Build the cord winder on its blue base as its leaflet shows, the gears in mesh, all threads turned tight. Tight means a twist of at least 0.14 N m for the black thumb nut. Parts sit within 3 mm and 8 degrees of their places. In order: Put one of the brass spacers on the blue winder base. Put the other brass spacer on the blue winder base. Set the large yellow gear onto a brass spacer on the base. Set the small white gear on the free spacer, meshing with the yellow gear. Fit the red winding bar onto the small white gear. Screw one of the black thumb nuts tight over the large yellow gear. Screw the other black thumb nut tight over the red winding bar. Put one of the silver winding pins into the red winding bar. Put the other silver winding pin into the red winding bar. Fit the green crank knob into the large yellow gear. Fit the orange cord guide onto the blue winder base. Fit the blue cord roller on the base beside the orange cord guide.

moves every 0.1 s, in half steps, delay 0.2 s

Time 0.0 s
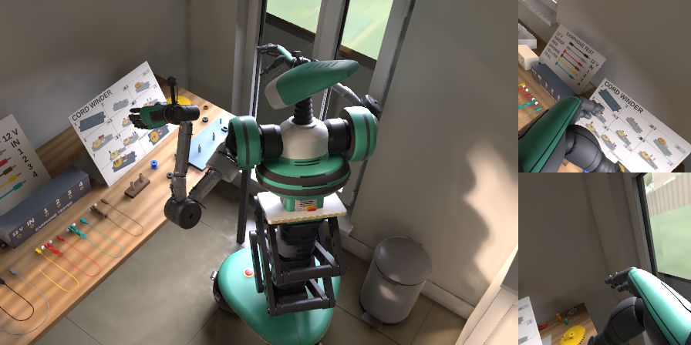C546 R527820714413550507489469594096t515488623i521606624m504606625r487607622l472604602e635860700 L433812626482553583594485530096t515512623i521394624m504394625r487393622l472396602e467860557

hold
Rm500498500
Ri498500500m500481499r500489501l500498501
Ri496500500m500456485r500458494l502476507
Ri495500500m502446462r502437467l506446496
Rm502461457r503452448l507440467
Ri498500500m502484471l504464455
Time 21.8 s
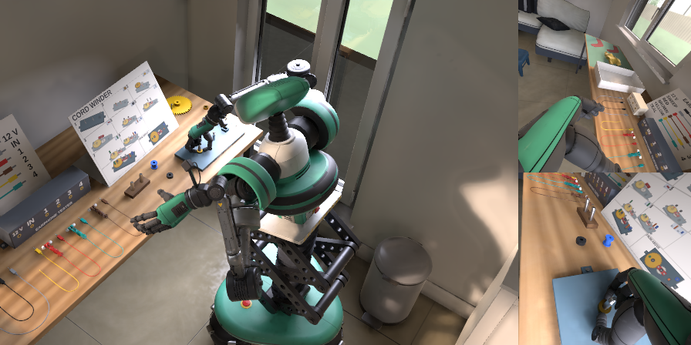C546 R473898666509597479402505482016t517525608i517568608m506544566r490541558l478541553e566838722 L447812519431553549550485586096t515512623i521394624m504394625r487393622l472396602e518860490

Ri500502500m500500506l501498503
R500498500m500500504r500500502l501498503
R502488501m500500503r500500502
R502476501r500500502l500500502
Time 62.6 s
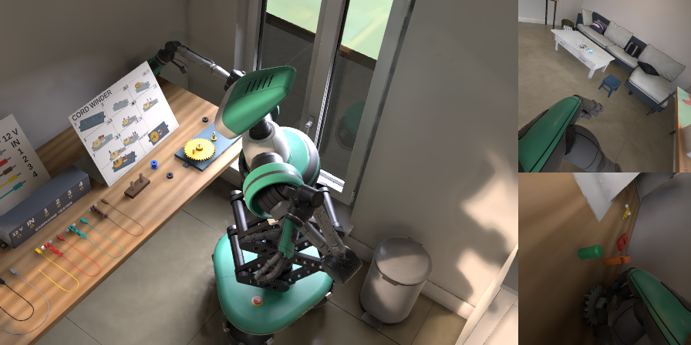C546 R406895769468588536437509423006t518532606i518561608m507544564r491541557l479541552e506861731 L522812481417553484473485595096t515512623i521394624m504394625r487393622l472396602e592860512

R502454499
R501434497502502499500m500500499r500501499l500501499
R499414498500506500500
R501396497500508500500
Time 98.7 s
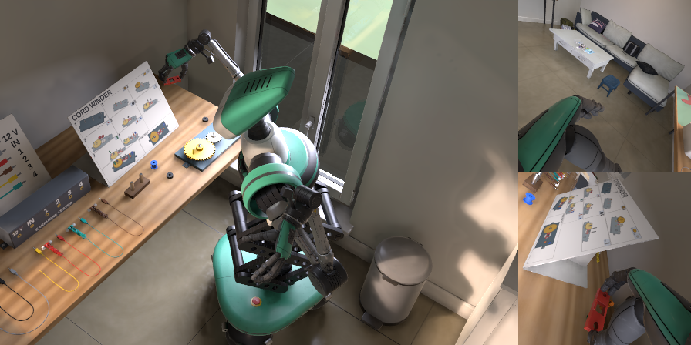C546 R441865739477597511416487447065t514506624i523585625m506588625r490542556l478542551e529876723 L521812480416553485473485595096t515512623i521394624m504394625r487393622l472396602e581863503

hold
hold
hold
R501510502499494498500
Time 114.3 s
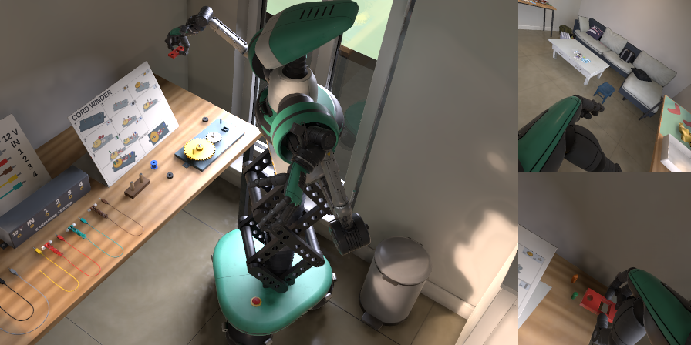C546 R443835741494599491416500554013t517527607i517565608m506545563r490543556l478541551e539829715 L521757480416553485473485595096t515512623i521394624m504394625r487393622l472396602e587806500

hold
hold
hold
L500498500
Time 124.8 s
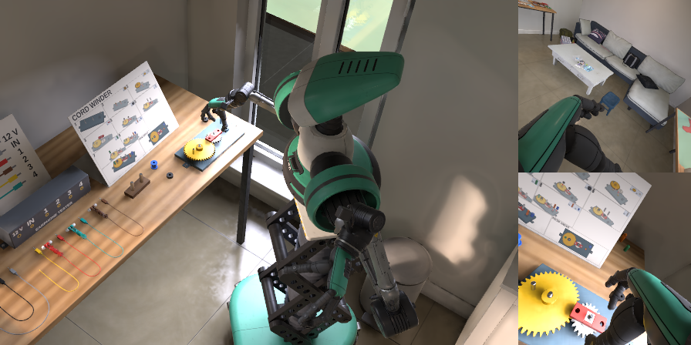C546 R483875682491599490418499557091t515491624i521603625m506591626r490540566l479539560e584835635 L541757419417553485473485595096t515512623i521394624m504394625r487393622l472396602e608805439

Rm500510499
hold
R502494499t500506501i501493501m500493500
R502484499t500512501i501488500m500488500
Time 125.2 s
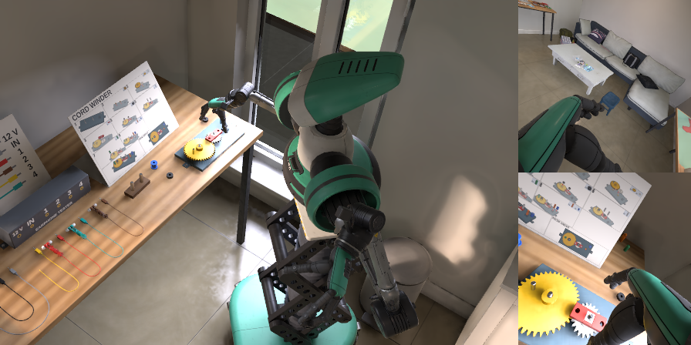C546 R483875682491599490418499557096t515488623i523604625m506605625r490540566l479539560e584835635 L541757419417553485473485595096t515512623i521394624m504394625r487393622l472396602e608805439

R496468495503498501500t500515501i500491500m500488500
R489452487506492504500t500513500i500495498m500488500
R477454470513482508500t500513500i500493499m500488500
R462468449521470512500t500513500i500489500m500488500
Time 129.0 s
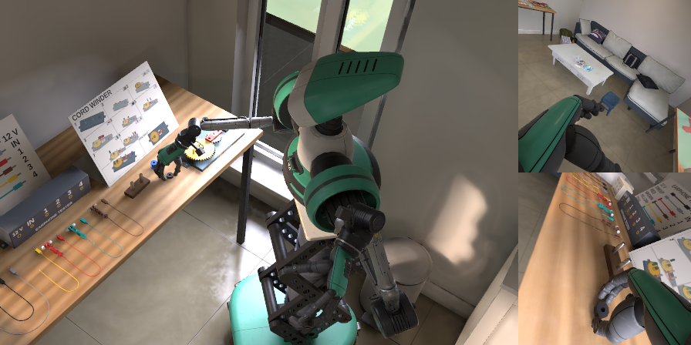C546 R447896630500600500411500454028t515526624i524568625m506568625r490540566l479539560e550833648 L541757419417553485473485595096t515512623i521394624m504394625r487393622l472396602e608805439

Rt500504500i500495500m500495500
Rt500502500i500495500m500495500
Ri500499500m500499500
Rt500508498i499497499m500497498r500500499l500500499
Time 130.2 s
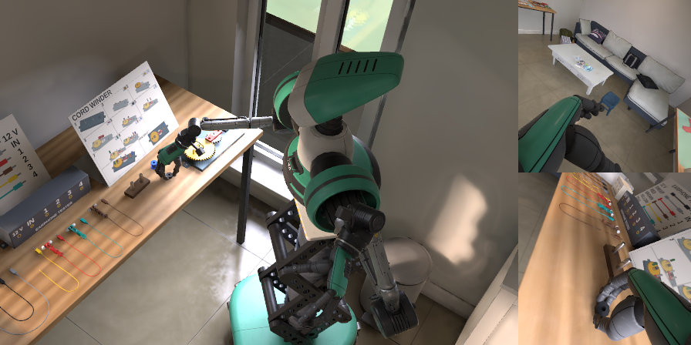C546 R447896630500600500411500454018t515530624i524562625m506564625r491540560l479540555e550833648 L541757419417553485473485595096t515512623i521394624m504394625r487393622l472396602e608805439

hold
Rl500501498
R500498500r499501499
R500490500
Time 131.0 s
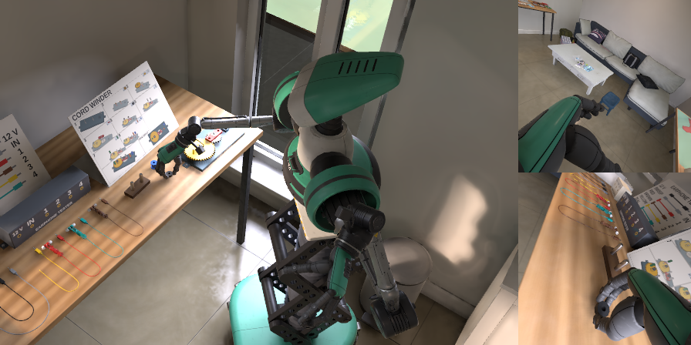C546 R447892630500600500412500453018t515530624i524561625m506563626r490542556l478541551e551833649 L541757419417553485473485595096t515512623i521394624m504394625r487393622l472396602e608805439

R549462507505474509500
R558456516508462510500t502513496m500493497r500501500
R556450528509452509500t502515496i499493498m500492497
R544450538509446508500t502517495m500491496
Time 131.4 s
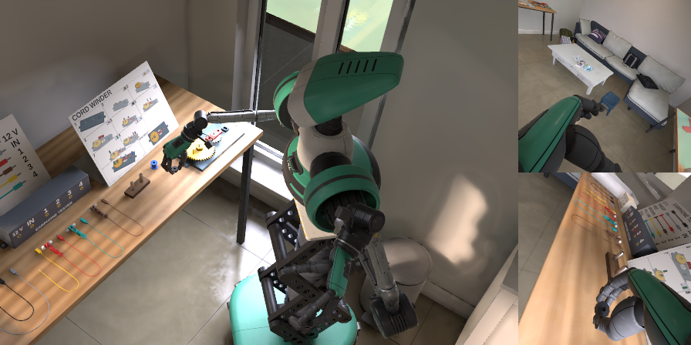C546 R455886632494600503421497439018t515530624i524561625m506563625r490543556l478542551e559828655 L541757419417553485473485595096t515512623i521394624m504394625r487393622l472396602e608805439

R530454547507442502500i498492497
R519462551506440498500
R513466552505440496500t502517495
R511472551503442495500
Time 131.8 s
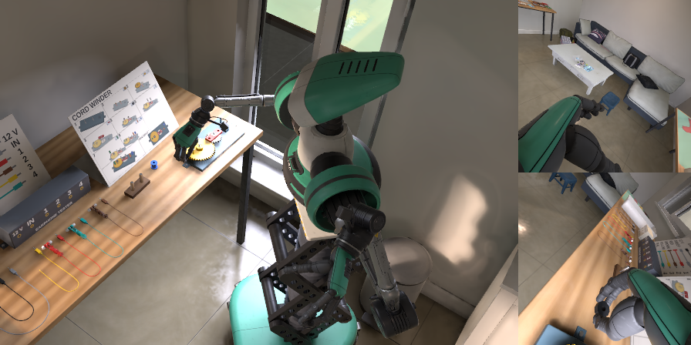C546 R462877641490599505450499413017t515530624i523561625m506563625r490543556l478542551e560819664 L541757419416553485473485595096t515512623i521394624m504394625r487393622l472396602e608805439

R508476548502442493500
R509484546500440494500
R510488543500440494500
R515496539497442492500
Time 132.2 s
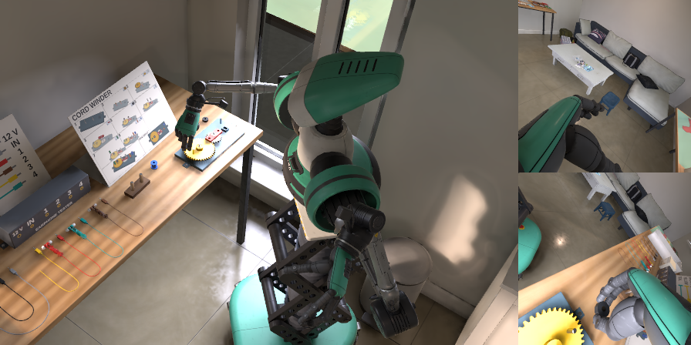C546 R465871652492600502494501400017t515530624i523561625m506563625r490543556l478542551e550812668 L541757419416553485473485595096t515512623i521394624m504394625r487393622l472396602e608805439

R516500535497442492500
R517506532498442494500
R516510530498442494500
R516514524496446495500
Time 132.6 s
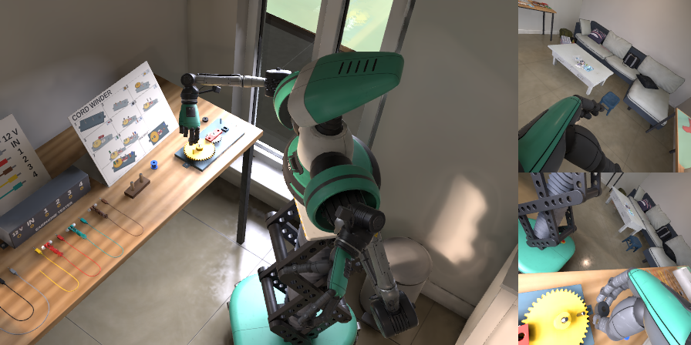C546 R468871658495600498529499404017t515530624i523561625m506563625r490543556l478542551e539809668 L541757419417553485473485595096t515512623i521394624m504394625r487393622l472396602e608805439

R515518518496452495500
R510522511499466496500
R506524506501478497500
R503524501501488497500t501515495i500494498m500492497
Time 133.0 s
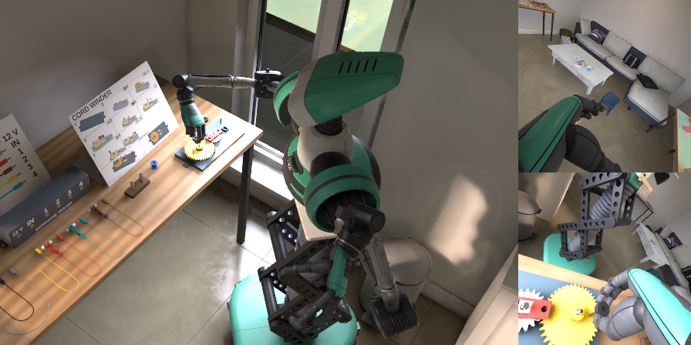C546 R471875663500600494559495419017t515530624i523561625m506563625r490543556l478542551e530809664 L541757419417553485473485595096t515512623i521394624m504394625r487393622l472396602e608805439

R502524499t501512497i500495499m500493498
R500514500500500500500
hold
hold
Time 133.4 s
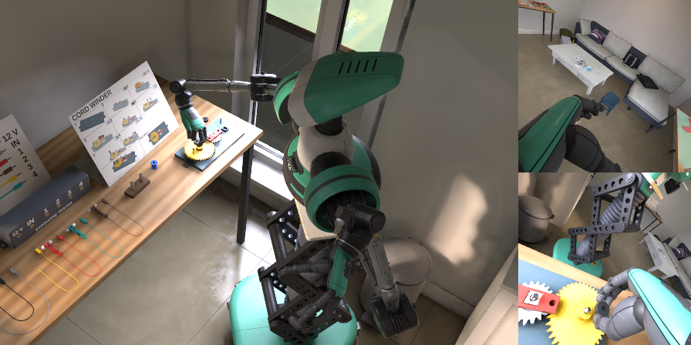C546 R471879663502600494562495421018t515530624i524561625m507563626r490543556l478542551e528811662 L541757419417553485473485595096t515512623i521394624m504394625r487393622l472396602e608805439

hold
R503502503502500499500
R506504506504500501500
R509504509504500501500
R512504511504500501500
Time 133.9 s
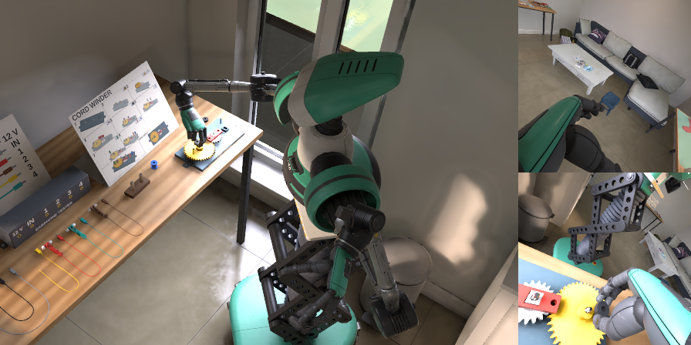C546 R472879664501600496561496421018t515530624i524561625m507563626r490543556l478542551e529811663 L541757419417553485473485595096t515512623i521394624m504394625r487393622l472396602e608805439

R509508508504500499500
R506512504
R501514502
R501514502
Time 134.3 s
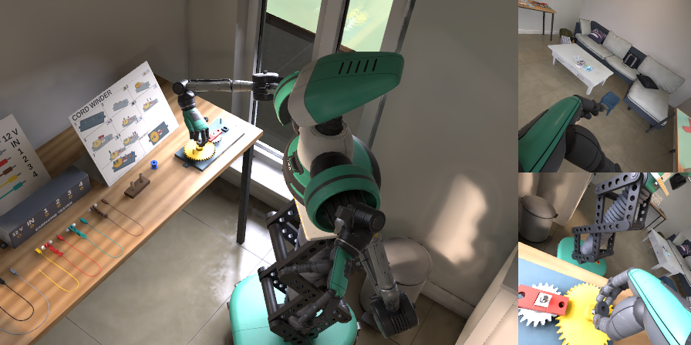C546 R473881665501600498562498421018t515530624i524561625m507563626r490543556l478542551e530811663 L541757419416553485473485595096t515512623i521394624m504394625r487393622l472396602e608805439

hold
hold
R500502500t502514496m499492496
Rt502513497m499493497
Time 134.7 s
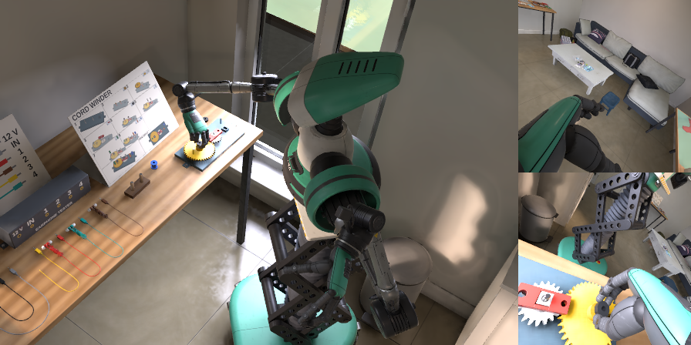C546 R473882666501600498561498421017t515530624i524561625m506563625r490543556l478542551e530811663 L541757419416553485473485595096t515512623i521394624m504394625r487393622l472396602e608805439

Rt502514496
R500502500500508500500t502516495i498493498m500491497
R500500500500520500500t502518494m500491496
R501500502500540500500
R501500502500562500500t502517495i499492497m500490496
R501498504498578501500t502511497i499494498m500492497
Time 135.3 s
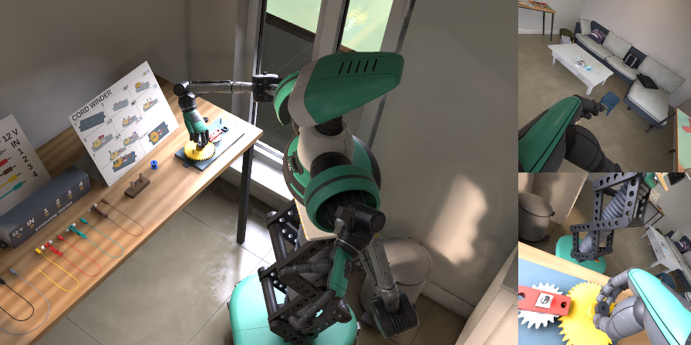C546 R473882666501600498554498416017t515530624i523561625m506563625r490543556l478542551e532812664 L541757419417553485473485595096t515512623i521394624m504394625r487393622l472396602e608805439

R502498506498590501500t502513496
R502498506498596501500t502515496i499493498m499490496
R503496508500596500500t503516495i499491497m499489495
R503496509500594500500m499488495
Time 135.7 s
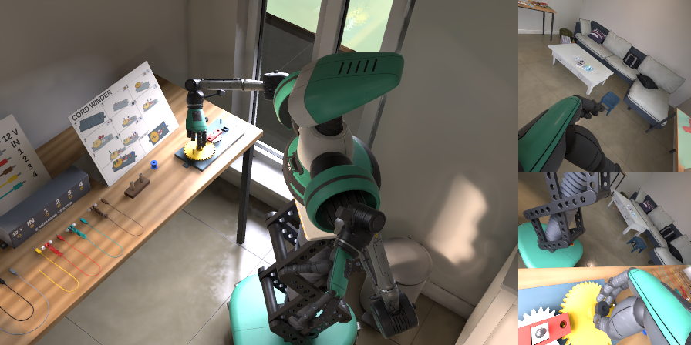C546 R473883665500600498503498400017t515531624i524562625m507564626r490543556l478542551e547812668 L541757418417553485473485595096t515512623i521394624m504394625r487393622l472396602e608805439

R502494512500592500500i498490497
R502494512501580502500t502513496e580504488
R502494512501562502500
R501494510501540502500t500511496i497486495m500485494
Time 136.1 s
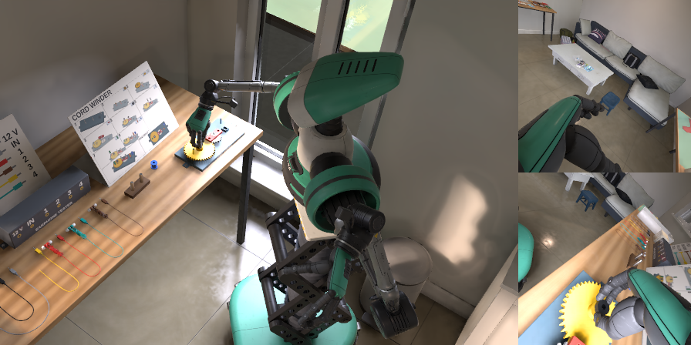C546 R473883664499600498443498418017t517534624i525564626m506566626r490543556l478542551e564814667 L541757418417553485473485595096t515512623i521394624m504394625r487393622l472396602e608805439

hold
hold
hold
R502494512
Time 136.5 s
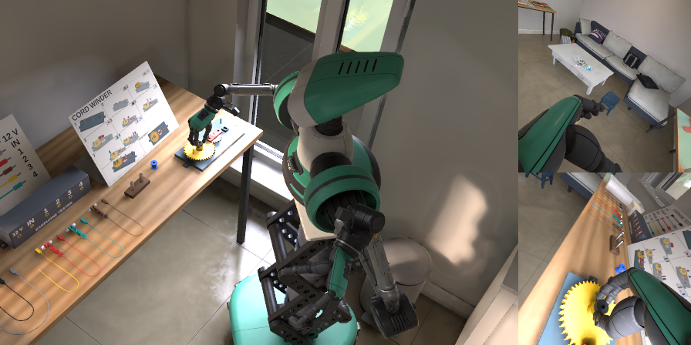C546 R473883664498600498426497433017t518534624i525565626m507566626r490543556l478542551e569814666 L541757418417553485473485595096t515512623i521394624m504394625r487393622l472396602e608805439

R502494512503504501500
R502494512503514501500
R502494512503528501500
R503494514500552500500t498510497
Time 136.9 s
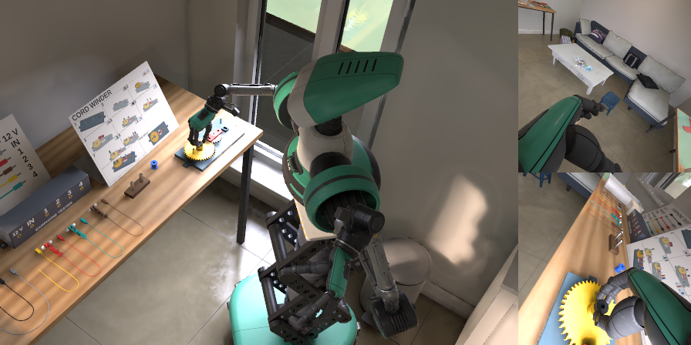C546 R473883664498600498422497437017t518534624i525565626m507566626r490543556l478542551e570814665 L541757418417553485473485595096t515512623i521394624m504394625r487393622l472396602e608805439

R503494514500570500500
R504494513503584501500
R504494511503592501500t498514495i497487496m498488495
R504494513501596502500
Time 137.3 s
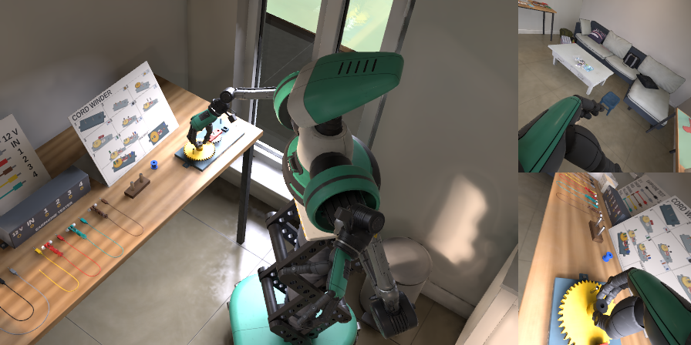C546 R473883664498600499404498473018t519533624i525566626m508566626r490543556l478542551e578815662 L541757418417553485473485595096t515512623i521394624m504394625r487393622l472396602e608805439

R504494513501596502500
R504494513503594501500m500491496
R503496509502588499500i497485496m500495499
R503498508502572499500t497515495m500500501
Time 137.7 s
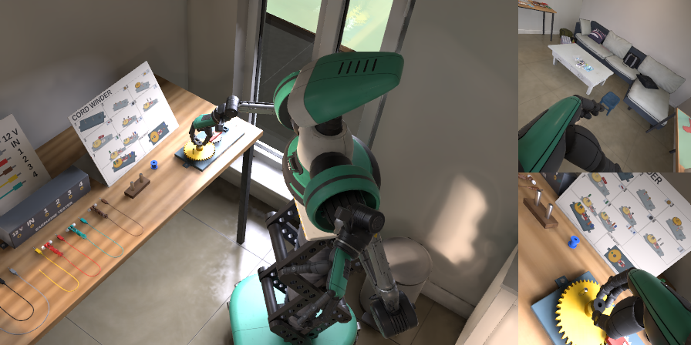C546 R473883664497600500410497544014t519533624i525566626m506558623r490543556l478542551e582829646 L541757418417553485473485595096t515512623i521394624m504394625r487393622l472396602e608805439

R503498508502552499500m500502502
R503498509502528499500
R503498509501512497500
hold
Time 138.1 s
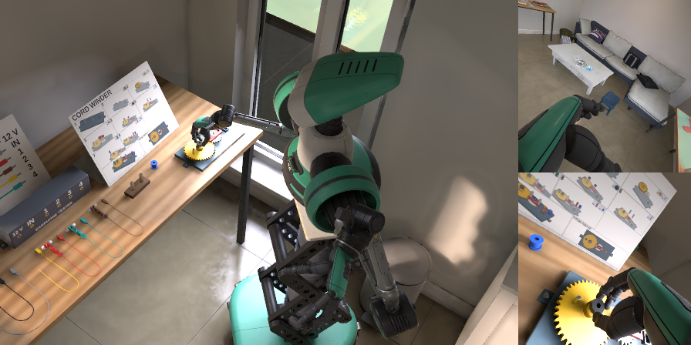C546 R473883664497600501427497569015t517532624i525565626m506559625r490543556l478542551e578838633 L541757418417553485473485595096t515512623i521394624m504394625r487393622l472396602e608805439

hold
hold
R503498509502514499500
R503500509502530499500
R503500509502552499500t500517494e463518479
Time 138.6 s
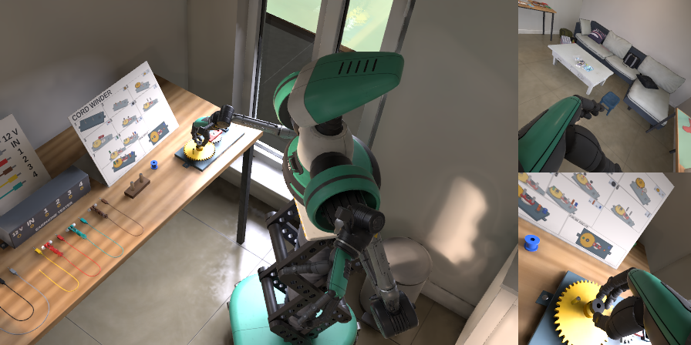C546 R473883664498600501428498569015t517532624i525565626m506559625r490543556l478542551e577839632 L541757418417553485473485595096t515512623i521394624m504394625r487393622l472396602e608805439

R503502508501570497500e448518484
R501502510499586498500e432516491
R501502510499594498500t500517494i497490497m500496497e417516484
R501504508501596497500e410512488
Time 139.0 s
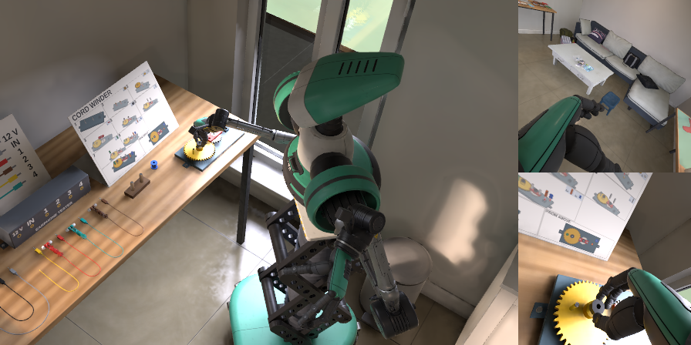C546 R473883664498600502466498594016t516530624i525563626m506559625r490543556l478542551e568843627 L541757418417553485473485595096t515512623i521394624m504394625r487393622l472396602e608805439

R503504508501596497500e403508480
R503504508501594497500t504520494i499494498m500499500e402502472
R504504507499588496500e405496468
R503504508499572496500t507521494i499496498
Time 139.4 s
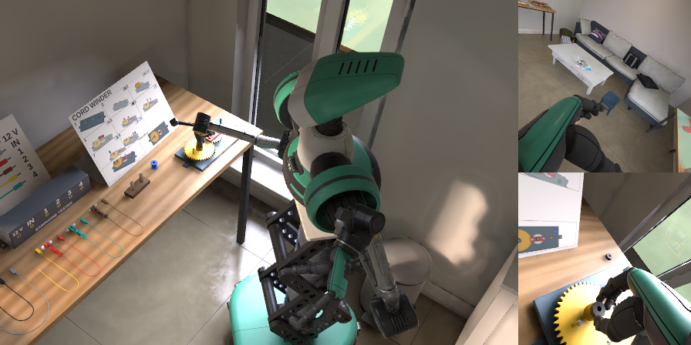C546 R473882664499600503530498595016t512528624i524560625m506557623r490543556l478542551e550845622 L541757418417553485473485595096t515512623i521394624m504394625r487393622l472396602e608805439

R503506508501552497500
R503504509501528497500t509521494
R503504509501512497500
hold
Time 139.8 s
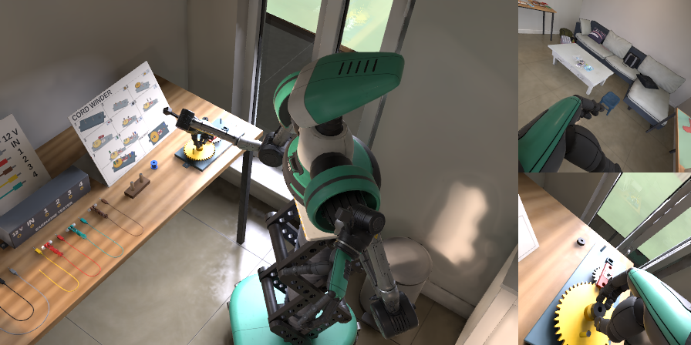C546 R473882664501600502563498578016t512528624i524560625m506557623r490543556l478542551e538843618 L541757418417553485473485595096t515512623i521394624m504394625r487393622l472396602e608805439

Rt510521494
hold
R504504511500500500500t505511498i499498500
R506502511499498503500t499500500i500499500m500501500
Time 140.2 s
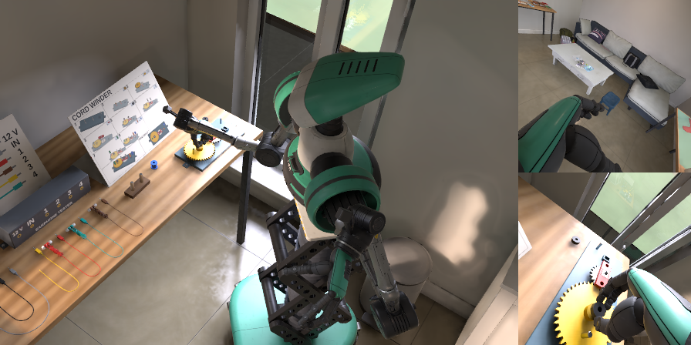C546 R473882664501600502564498577016t514528624i524561625m506557623r490543556l478542551e538843618 L541757418417553485473485595096t515512623i521394624m504394625r487393622l472396602e608805439

R506498511497488503500t499500500i500501500
R503492508498474501500t500500499i500503500m500502500
R502488506500446500500t500501499i500504500m500503500
R502486506502412499500t500502499i500503500m500503500e591504539
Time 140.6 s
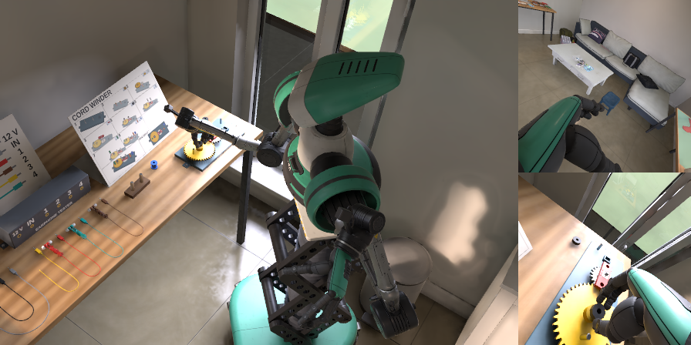C546 R473881665499600500557500582023t513521625i523561625m506558623r490543556l478542551e541844619 L541757419417553485473485595096t515512623i521394624m504394625r487393622l472396602e608805439

R503486503502388499500t500501499i500503500m500504500e616496556
R503490501502380499500e623482564
R501494502501378502500t500501500i500502500m500505501r500499502l500499501e620466569
R499494503501378502500t501502500i500502500m500505501r500497503l500499503
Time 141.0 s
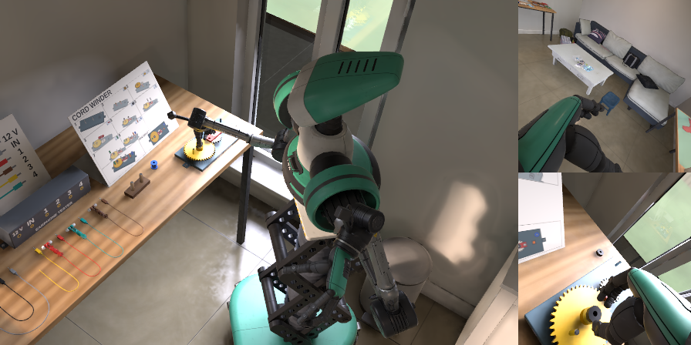C546 R473880666501600500492500600027t513522624i523565625m506562623r490543556l478542551e560843629 L541757418417553485473485595096t515512623i521394624m504394625r487393622l472396602e608805439

R498494501501378502500i500502500m500505501r500499503l501498506
R498494501501378502500t501502500m500503501r500499506
R498494501501380502500i500501501l500500502e553398607
R498496501501386502500r500499504l500500502
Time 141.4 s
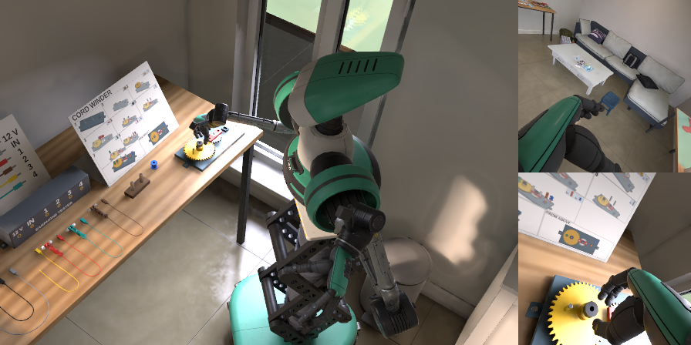C546 R473880665501600500421501561029t514524624i523568625m506568625r490541561l479539556e579831645 L541757419416553485473485595096t515512623i521394624m504394625r487393622l472396602e608805439

R498496501501392502500t501500500
R496498501501400502500r500500502e472398585
R496498501501406502500l500500502
R496500501500406500500
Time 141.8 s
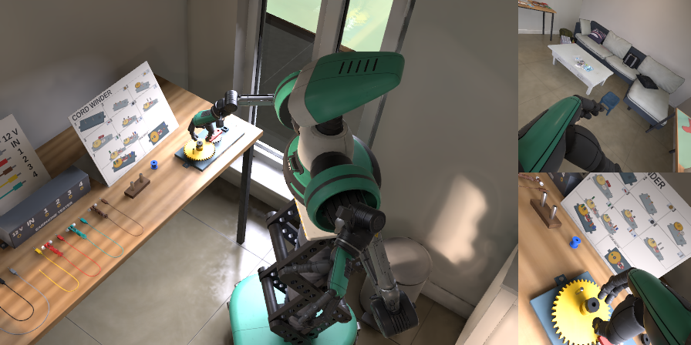C546 R474880665501600501400501498029t515525624i523568626m506568625r490540565l478539558e579809666 L541757419416553485473485595096t515512623i521394624m504394625r487393622l472396602e608805439

R497500499500400500500
R497500497498392501500
R496502493498384501500
R496502493500380500500
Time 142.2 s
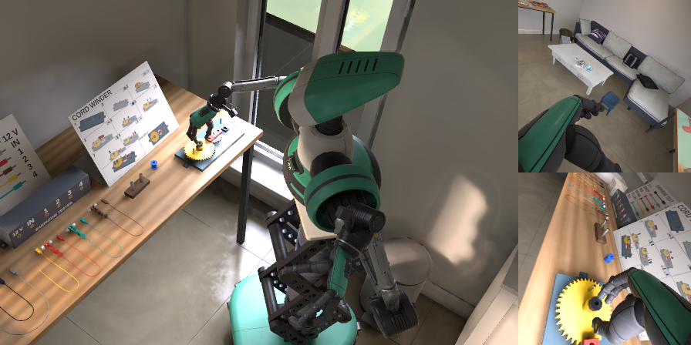C546 R474880666500600501422501437029t515525624i523568626m506568625r490540566l478539559e567805671 L541757419416553485473485595096t515512623i521394624m504394625r487393622l472396602e608805439

R496502493500382500500
R496500495500386500500
R497498497500388500500
R499498496500388500500
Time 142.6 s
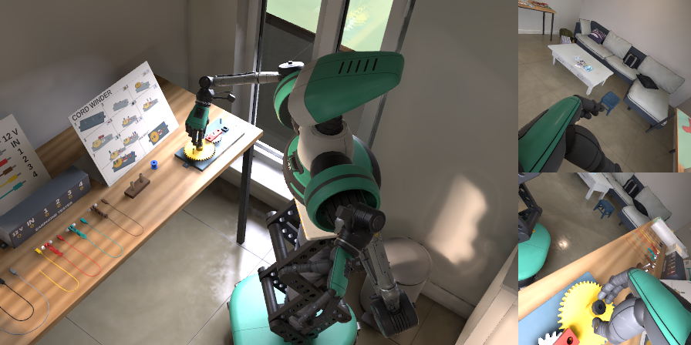C546 R473880665500600501501501400029t515525624i523568626m506568625r490540566l478539559e545804671 L541757419417553485473485595096t515512623i521394624m504394625r487393622l472396602e608805439

R499498496502396499500
R499500496502406499500
R499502498502426499500
R499508498502446499500
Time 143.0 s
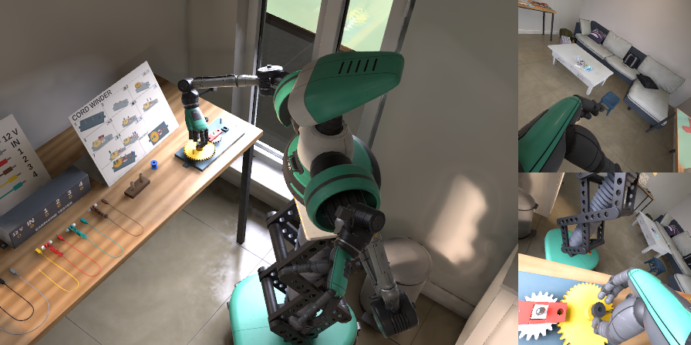C546 R473880666499600500565501424029t515525624i523568626m506568625r490540566l478539559e531807666 L541757419417553485473485595096t515512623i521394624m504394625r487393622l472396602e608805439

R500512500502470499500
R500514500
hold
hold
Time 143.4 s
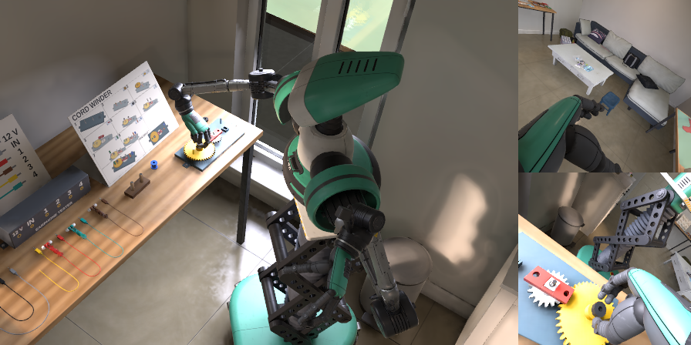C546 R473882666499600500582501443029t515525624i523568626m506568625r490540566l478539559e527809663 L541757419417553485473485595096t515512623i521394624m504394625r487393622l472396602e608805439

hold
Rt500504500i500494499m500496500
R500500500500502500500
R501500502500504500500i500494500m500496501
R501500502500506500500t500503500i500501500m500496500
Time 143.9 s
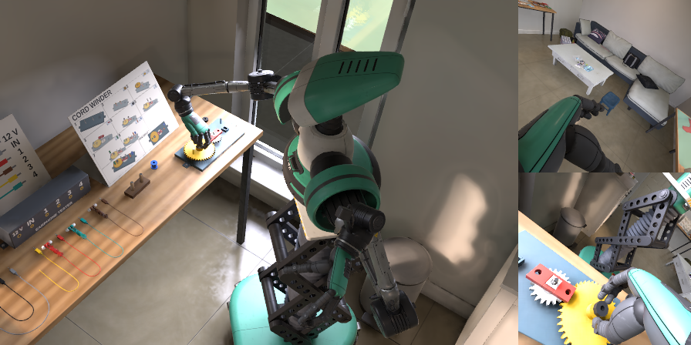C546 R473882666500600501582501442023t515527624i523564625m506565625r490540566l478539559e527809663 L541757419417553485473485595096t515512623i521394624m504394625r487393622l472396602e608805439

R500500500500508500500t500498500m500495500
R500500500500508500500t501502500i500497499m500498499
R500500500500510500500t501509498i500493499m500496498r500500498l501500498
R498500501500514500500r500500497
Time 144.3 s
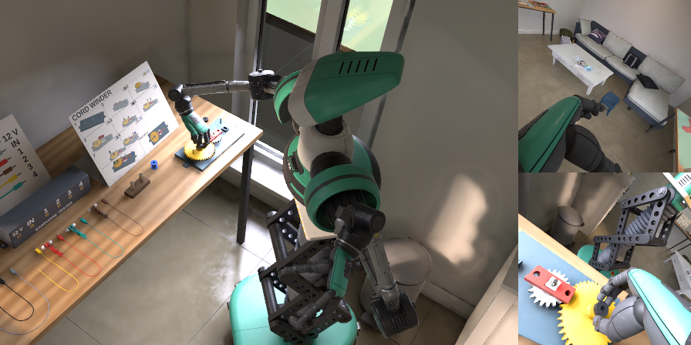C546 R473882666500600501579501438022t515527624i523564625m506563626r490540566l478539559e527809663 L541757419417553485473485595096t515512623i521394624m504394625r487393622l472396602e608805439

R500500500500520500500t501510498i499495499m500495498l501500497
R500500500498528501500t501510497i499494498m500494497r500500497
R501500502498544501500t502511497i499493498m500492497r500500497l501500498
R501498502498564501500r500500497l500500498
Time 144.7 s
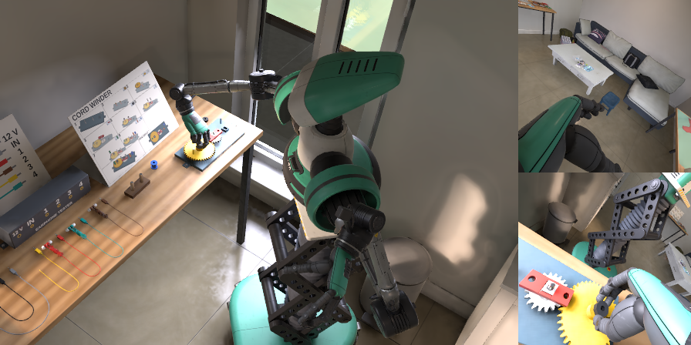C546 R473882666500600501570501429018t514529624i524561625m506563625r490540562l479539556e529809664 L541757419417553485473485595096t515512623i521394624m504394625r487393622l472396602e608805439

R501498502499588498500t502512497r500500497l500500498
R501498504499606498500t502514497i498493498m499491497l500500498
R503496508498614501500t503515496i498492498r499501497l500501498
R503496508499612503500t503516495i498491497m499490496l500501498e601472530
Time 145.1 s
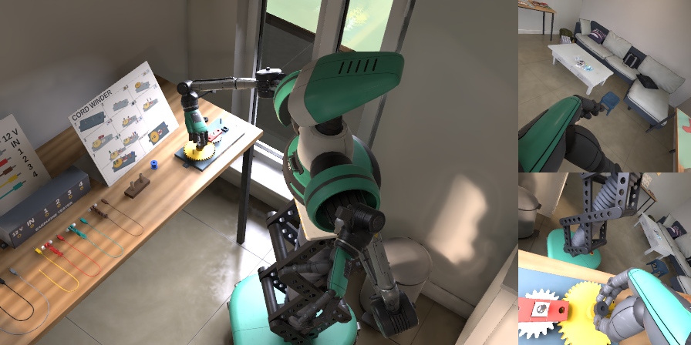C546 R473883665500600501531500405018t514529624i524561625m507563625r491540559l479540554e539807668 L541757418417553485473485595096t515512623i521394624m504394625r487393622l472396602e608805439

R503496509500614500500t503515496e604484516
R501494510500616500500t503513496i498489496m499488495r500501499l500501499e607490504
R502492512501612502500e602492496
R503492514501606502500e585484495
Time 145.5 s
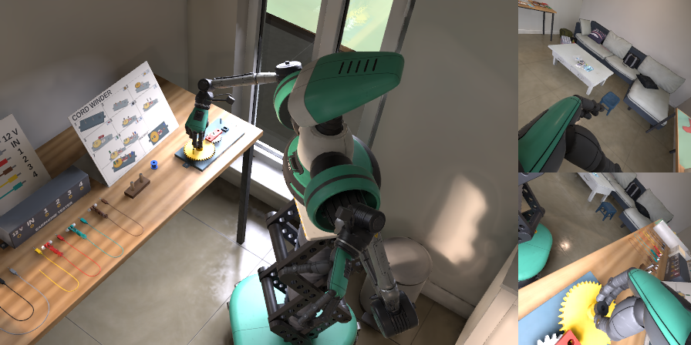C546 R473883664501600500456501410017t515532624i524563626m506565626r490541557l478541552e559804672 L541757418417553485473485595096t515512623i521394624m504394625r487393622l472396602e608805439

R504492511501600502500i498486496r500502499e573498486
R503492509501594502500t499510496i497484495e570536464
R503494509501592504500e565576436
R503494509501596502500e551600413
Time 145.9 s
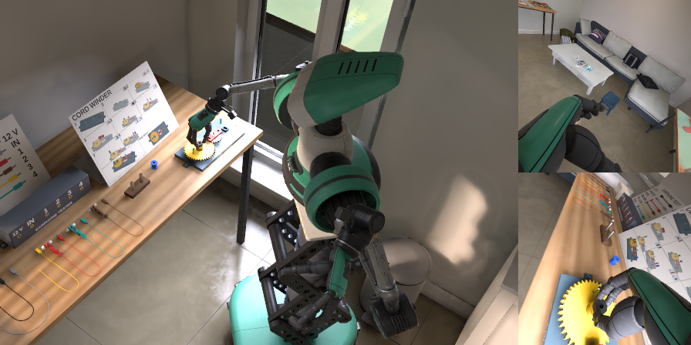C546 R473883664501600500408501462017t518533623i525566627m506565626r490543556l478541551e574805669 L541757418417553485473485595096t515512623i521394624m504394625r487393622l472396602e608805439

R507496508501604502500t497510497m500491496
R507496508500610500500
R506500506502616499500m501499499
R504502505501618497500t498510497i496482494m501503502e446592389
